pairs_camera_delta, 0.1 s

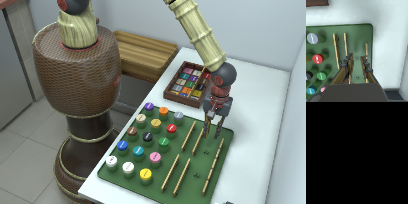R 226 117 1170, -1 74 67, 91 28 -30, 24. Camera 1702, 0 -75 -66

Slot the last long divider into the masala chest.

position x=+2 y=+35 z=-38 rotation rx=-0.4 ry=+0.1 rz=-0.1
